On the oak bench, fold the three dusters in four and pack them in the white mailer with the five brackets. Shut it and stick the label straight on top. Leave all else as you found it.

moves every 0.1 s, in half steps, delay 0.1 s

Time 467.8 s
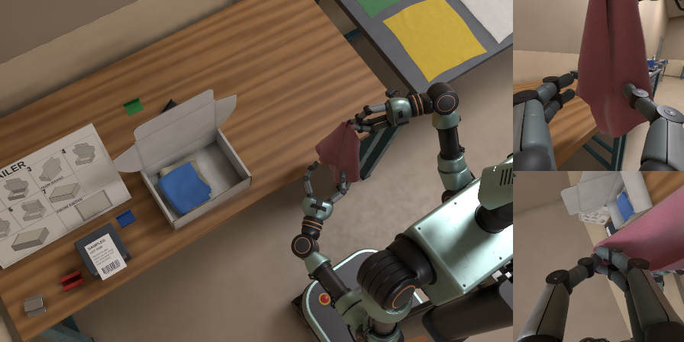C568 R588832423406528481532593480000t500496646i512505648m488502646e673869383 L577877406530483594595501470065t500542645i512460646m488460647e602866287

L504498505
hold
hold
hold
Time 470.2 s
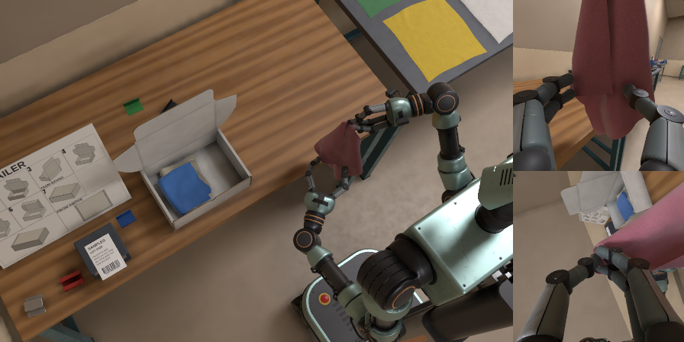C568 R588832423406528481532593480000t500496646i512505648m488502646e673869383 L579879410530483594595500469065t500542645i512460646m488460647e604867292

hold
hold
hold
hold
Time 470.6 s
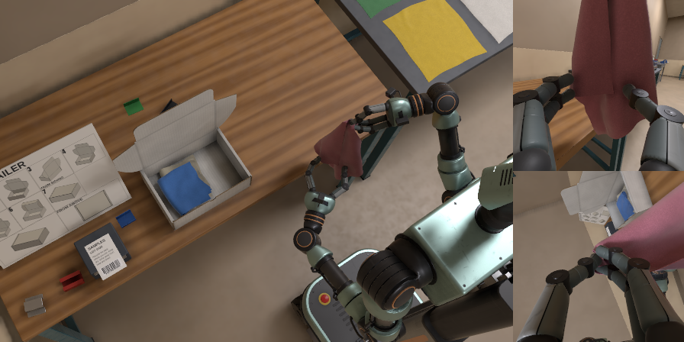C568 R588832423406528481532593480000t500496646i512505648m488502646e673869383 L579879410531483594595500469065t500542645i512460646m488460647e604867292

hold
hold
hold
hold
hold
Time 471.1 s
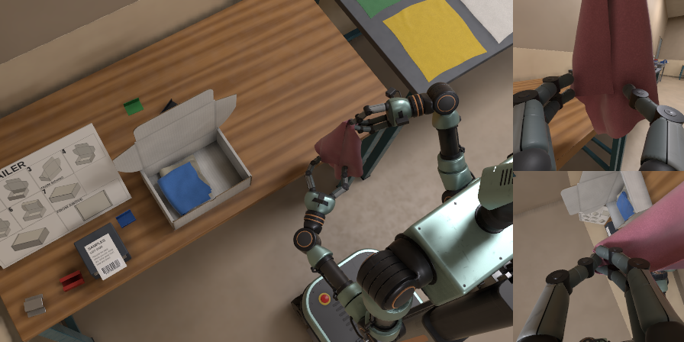C568 R588832423406528481532593480000t500496646i512505648m488502646e673869383 L579879410531483594595500469065t500542645i512460646m488460647e604867292

hold
hold
hold
hold
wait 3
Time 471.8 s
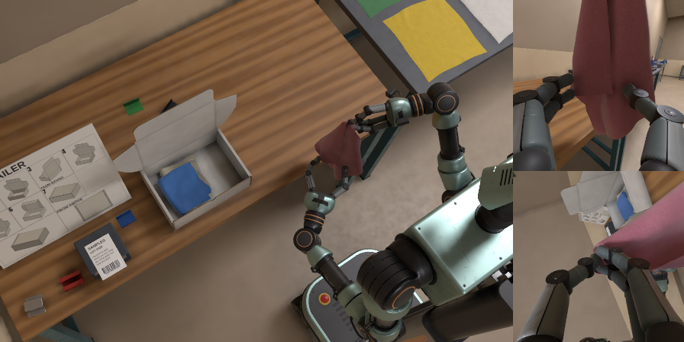C568 R588832423406528481532593480000t500496646i512505648m488502646e673869383 L579879410531483594595500469065t500542645i512460646m488460647e604867292

hold
hold
L500500500t500504500i500496500m500496500
L499500503t500509500i500490500m500491500
L496500508m500491500
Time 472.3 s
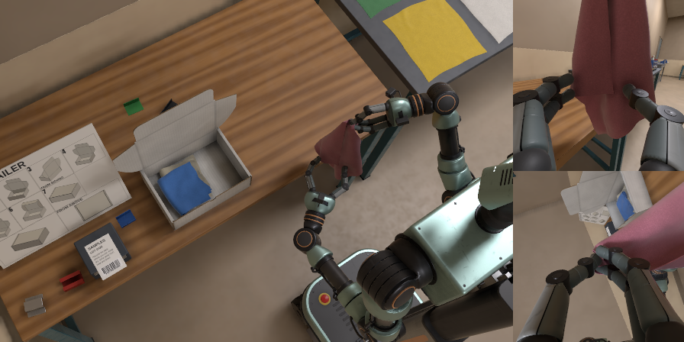C568 R588832423406528481532593480000t500496646i512505648m488502646e673869383 L579880410530483594595500469067t500543645i512459646m488459647e604867292

L495498510502498499500i500494500
L494498513
L492498513
L490498516
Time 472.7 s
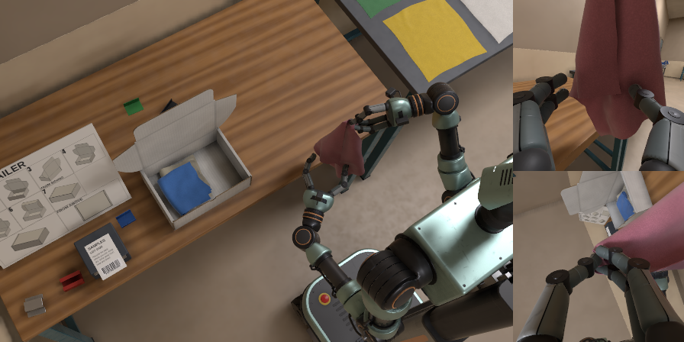C568 R588832423406528481532593480000t500496646i512505648m488502646e673869383 L578880413530482594595500470083t500550645i512450646m488451647e603868294

L488498514
L488496514
L488494514
L490494514
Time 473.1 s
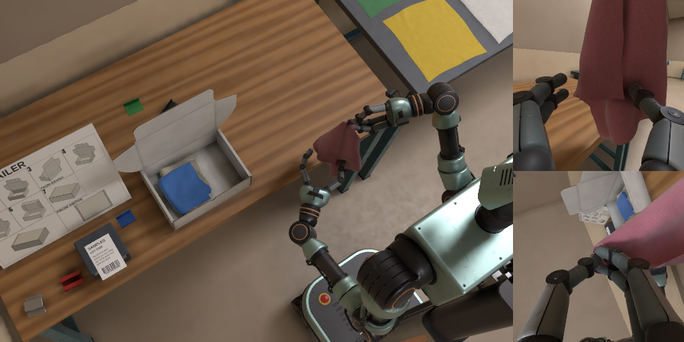C568 R588832423406528481532593480000t500496646i512505648m488502646e673869383 L575879417530482594595500470083t500551645i512450646m488450647e600869298

L489492512
L490490508
L491490505
L493492504
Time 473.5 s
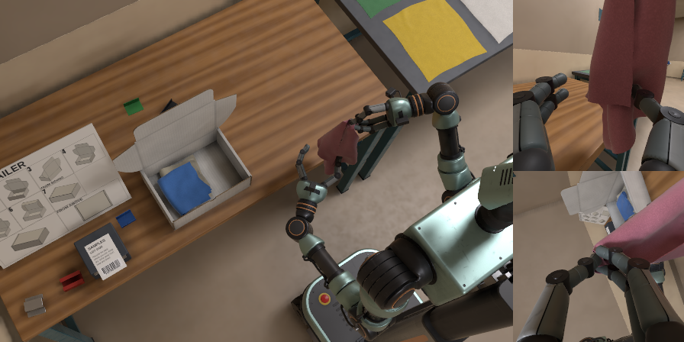C568 R588832423406528481532593480000t500496646i512505648m488502646e673869383 L573878419530482594595500470083t500551645i512450646m488450647e598869300

L496494501
hold
hold
hold
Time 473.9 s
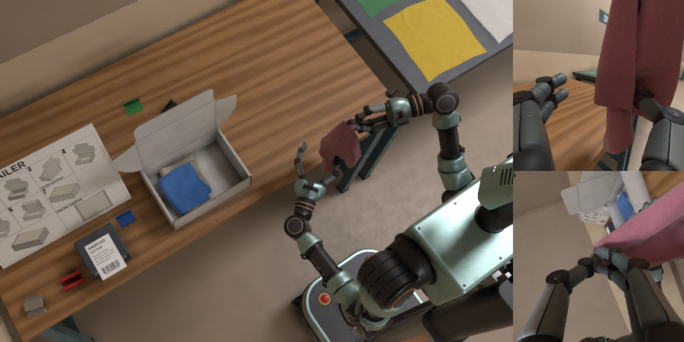C568 R588832423406528481532593480000t500496646i512505648m488502646e673869383 L572877420530482594595500470083t500551645i512450646m488450647e597869300

L500498500
hold
hold
hold
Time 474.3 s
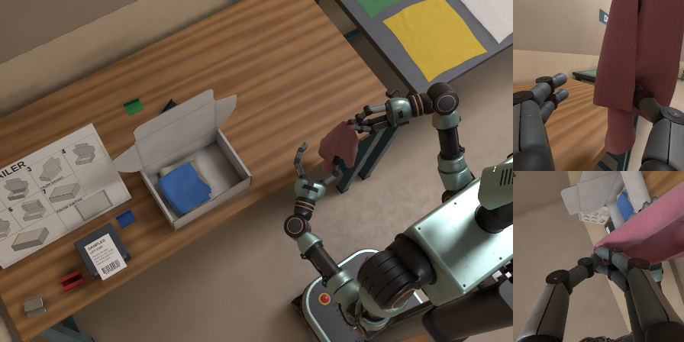C568 R588832423406528481532593480000t500496646i512505648m488502646e673869383 L571877420530482594595500470083t500551645i512450646m488450647e597869300

hold
hold
hold
hold
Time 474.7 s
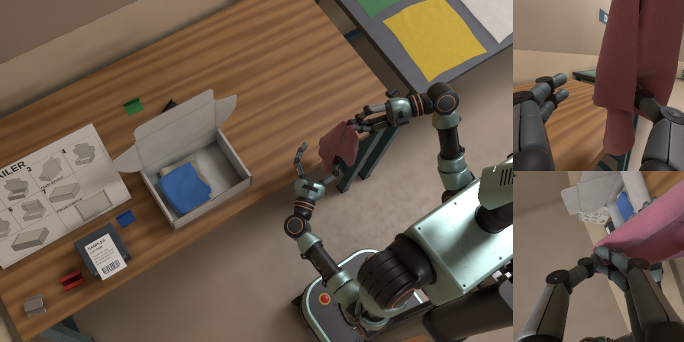C568 R588832423406528481532593480000t500496646i512505648m488502646e673869383 L571877420530482594595500470083t500551645i512450646m488450647e597869300

hold
hold
hold
hold
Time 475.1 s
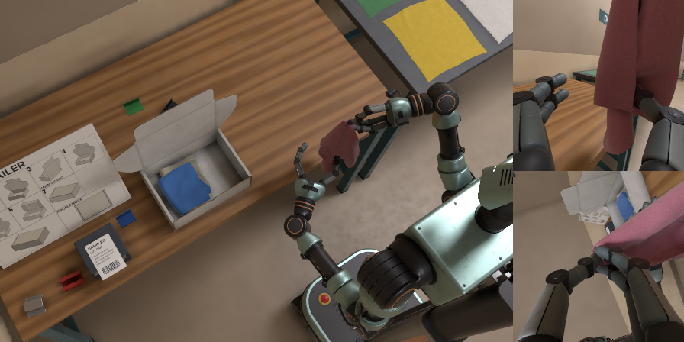C568 R588832423406528481532593480000t500496646i512505648m488502646e673869383 L571877420530482594595500470083t500551645i512450646m488450647e597869300

hold
hold
hold
hold
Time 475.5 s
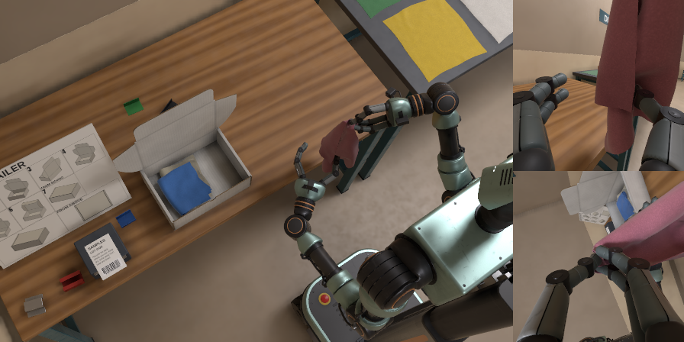C568 R588832423406528481532593480000t500496646i512505648m488502646e673869383 L571877420530482594595500470083t500551645i512450646m488450647e597869300

hold
hold
hold
hold
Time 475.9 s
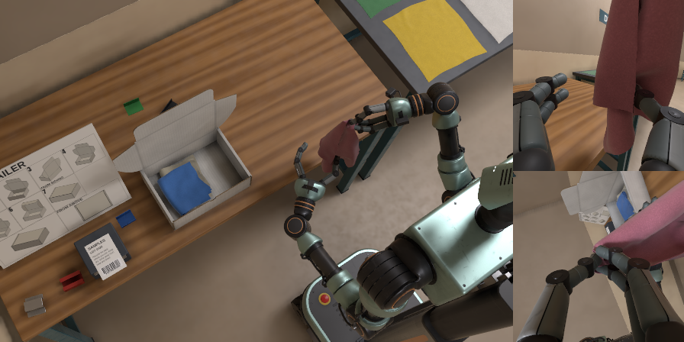C568 R588832423406528481532593480000t500496646i512505648m488502646e673869383 L571877420530482594595500470083t500551645i512450646m488450647e597869300

hold
hold
hold
hold
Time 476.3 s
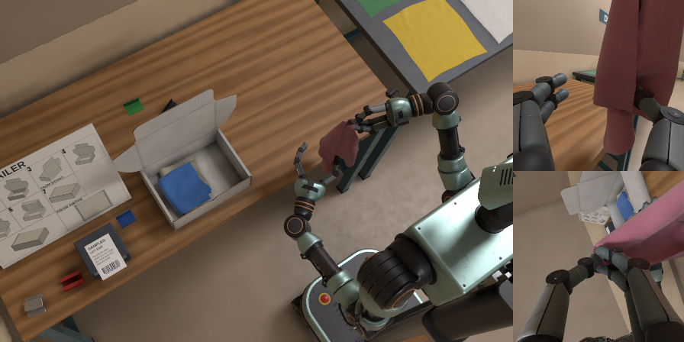C568 R588832423406528481532593480000t500496646i512505648m488502646e673869383 L571877420530482594595500470083t500551645i512450646m488450647e597869300

hold
hold
hold
hold
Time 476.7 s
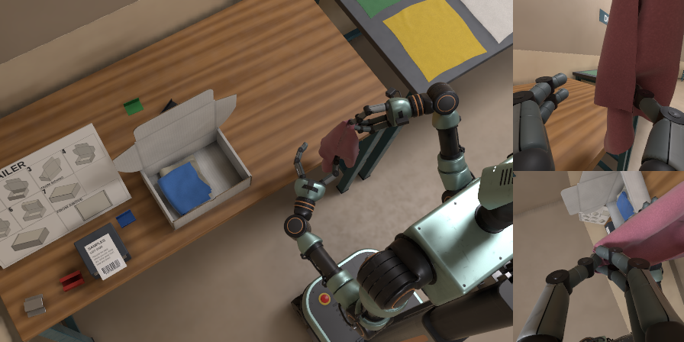C568 R588832423406528481532593480000t500496646i512505648m488502646e673869383 L571877420530482594595500470083t500551645i512450646m488450647e597869300

L503498495t500493500i500506500m500505500
L504498492499500503500t500486500i500512500m500512500
L504498492i500512500m500512500
L504498494t500493500i500512500m500512500
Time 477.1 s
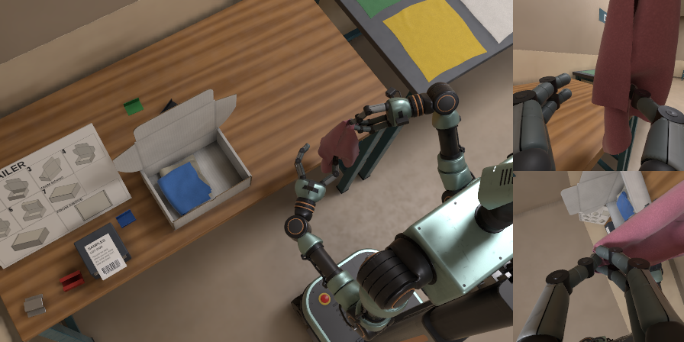C568 R588832423406528481532593480000t500496646i512505648m488502646e673869383 L572877419530483594595500470067t500542645i512458646m488457647e597869300

Lt500490500i500512500m500512500
L504498499t500489500i500512500m500512500
L503498497t500488500i500512500m500512500
L505498496t500498500i500502500m500502500
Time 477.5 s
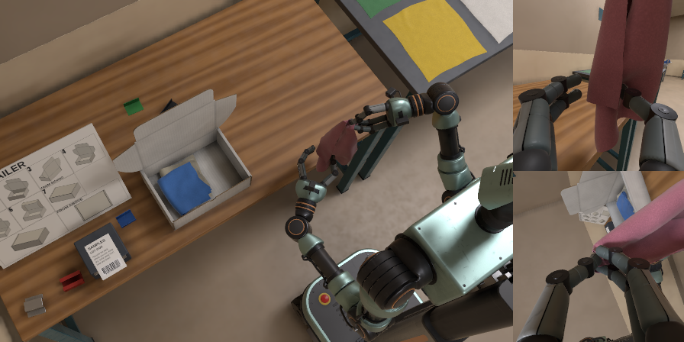C568 R588832423406528481532593480000t500496646i512505648m488502646e673869383 L572877419530483594595500470039t500528646i512473647m488473647e598869299

L504498494t500491497i500507498m500508498
Lt500498500i500501500m500501500
L503500497t500490498i500507499m500508499
L503500497t500500501i500501501m500501501
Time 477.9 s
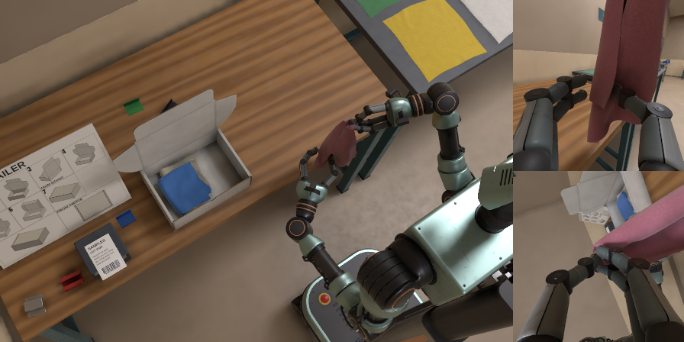C568 R588832423406528481532593480000t500496646i512505648m488502646e673869383 L573877418530483594595501470028t500523645i512477646m488477646e598869299

L505498496t500496499i500504499m500504499
L505498496t500503502i500499501m500499501
L505498496t500502501
hold
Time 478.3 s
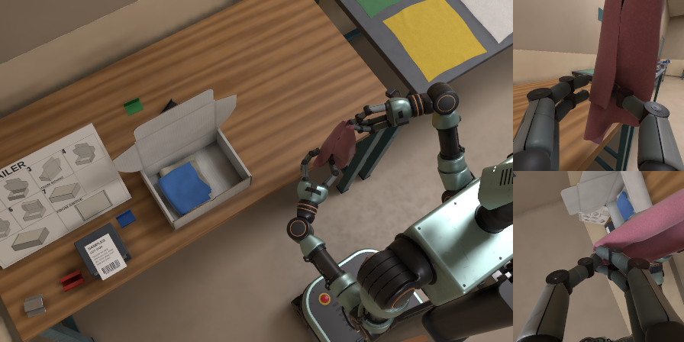C568 R588832423406528481532593480000t500496646i512505648m488502646e673869383 L574877418530483594595500470027t500522645i512479646m488479647e599869298

L503498495
hold
L505498496
L505498496
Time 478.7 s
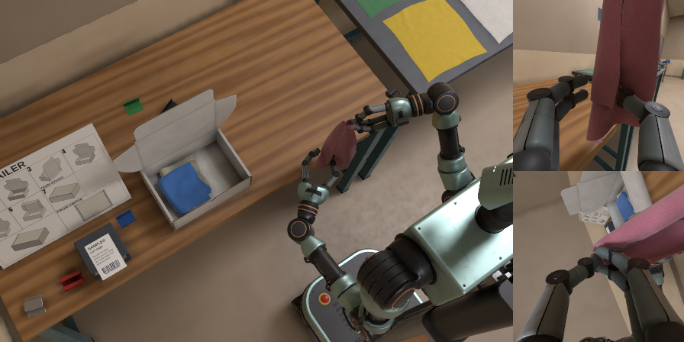C568 R588832423406528481532593480000t500496646i512505648m488502646e673869383 L574877417530483594595500470028t500523645i512478647m488478647e599869298

hold
hold
hold
hold
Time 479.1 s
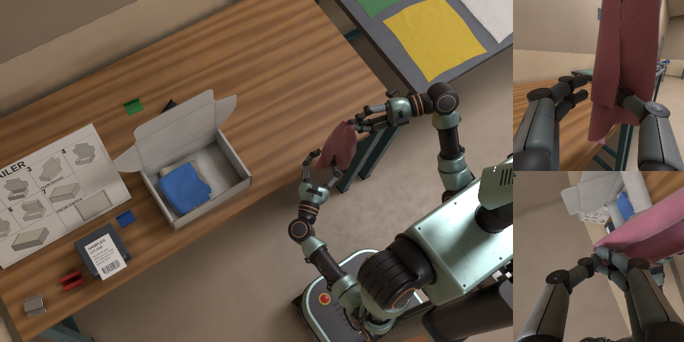C568 R588832423406528481532593480000t500496646i512505648m488502646e673869383 L574877417530483594595500470028t500523645i512478647m488478647e600869298

hold
hold
hold
hold
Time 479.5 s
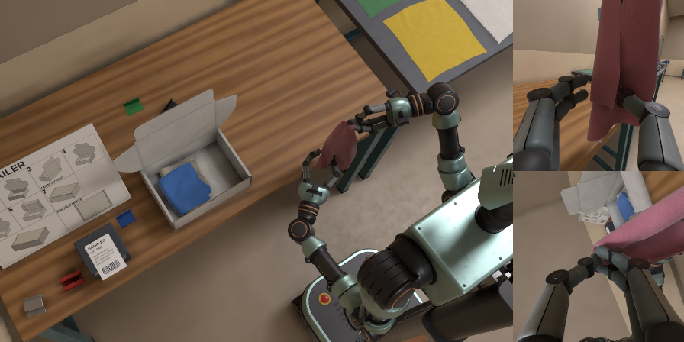C568 R588832423406528481532593480000t500496646i512505648m488502646e673869383 L574877417530483594595500470028t500523645i512478647m488478647e600869298

hold
hold
hold
hold
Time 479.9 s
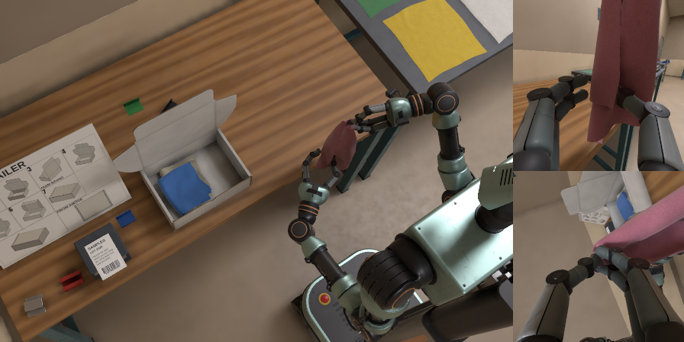C568 R588832423406528481532593480000t500496646i512505648m488502646e673869383 L574877417530483594595500470028t500523645i512478647m488478647e600869298

hold
hold
hold
hold
L503500497t500495500i500505500m500506500
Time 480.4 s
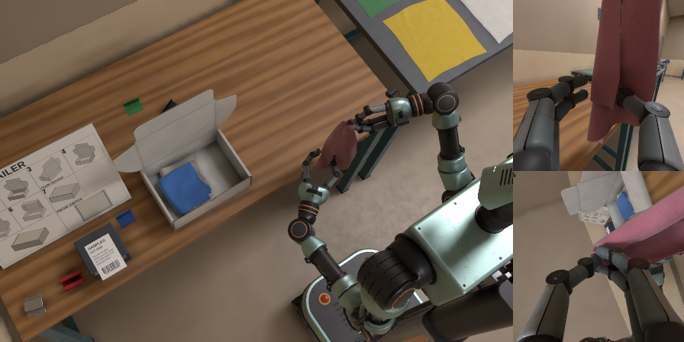C568 R588832423406528481532593480000t500496646i512505648m488502646e673869383 L574877417530483594595500470028t500523645i512478647m488478647e600869298

L504500494
L504498494499500498500t500495500i500505500m500506500
L505498496t500495500i500505500m500506500
L506498498t500495500i500505500m500506500
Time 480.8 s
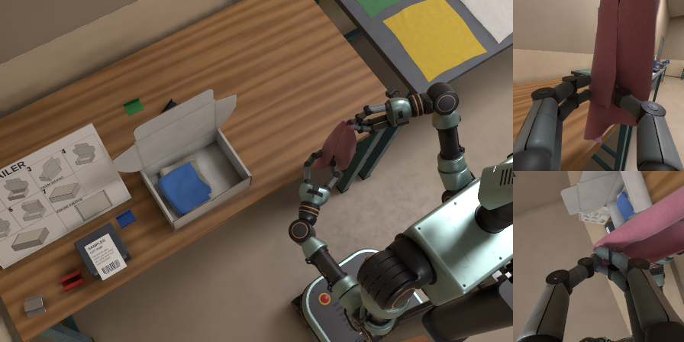C568 R588832423406528481532593480000t500496646i512505648m488502646e673869383 L575877416530483594595500470016t500517645i512483647m488485647e601868297

L506498498t500495500i500505500m500506500
L507496496t500495500i500506500m500506500
Lt500495500i500506500m500506500
L505498496t500495500i500506500m500506500
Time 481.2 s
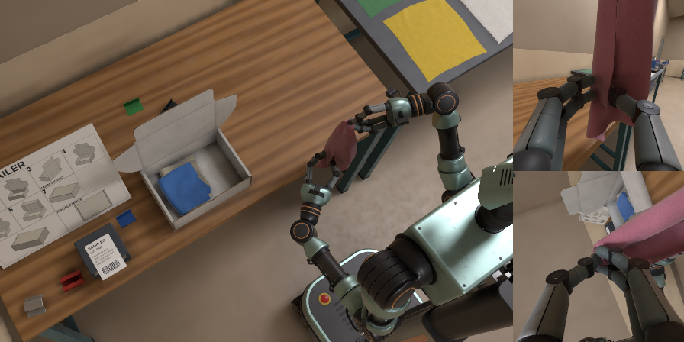C568 R588832423406528481532593480000t500496646i512505648m488502646e673869383 L576877416530483594595499470005t500512645i512489647m488491647e602868297

L505498496t500495500i500506500m500506499
L507498496t500495500i500506500m500507499
L506496498t500495499i500506499
L506496498t500497499i500504499m500503499
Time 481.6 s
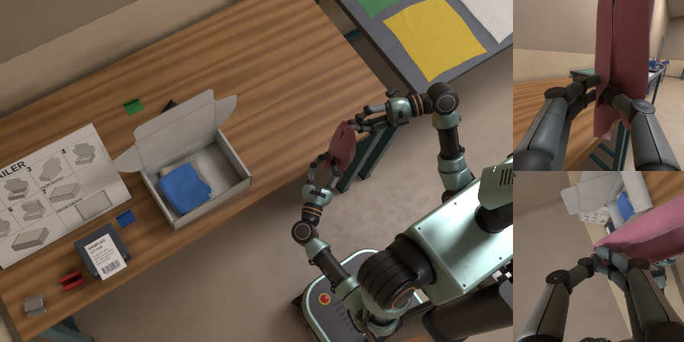C568 R588832423406528481532593480000t500496646i512505648m488502646e673869383 L577877415530483594595500470000t500508647i512495648m488495648e603868297

L505498496t500489495i500508496m500509495
Lt500482490i500514493m500515492
Lt500476486i500518490m500520489
Lt500477487i500517491m500520490
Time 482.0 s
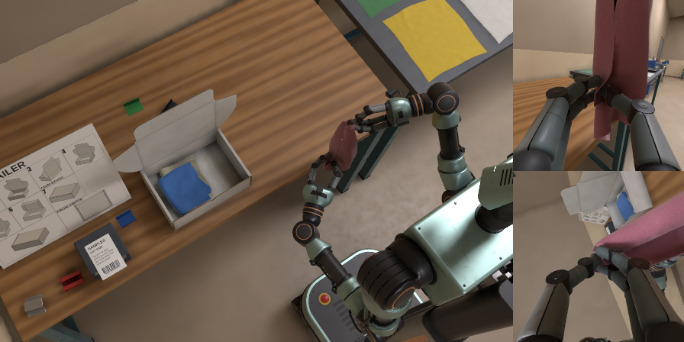C568 R588832423406528481532593480000t500496646i512505648m488502646e673869383 L577877415530483594595500470000t500508646i512497647m488495648e603868296

L502498499
hold
hold
hold
